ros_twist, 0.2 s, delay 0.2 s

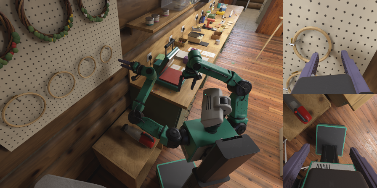R 329 36 675, 0 0 -100, 0 -100 0, 80. L 574 420 766, 69 73 0, 27 -26 -93, 44. Camera -303 459 1320, 70 -14 -70, -20 -98 0

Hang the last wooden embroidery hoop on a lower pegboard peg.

finished: true
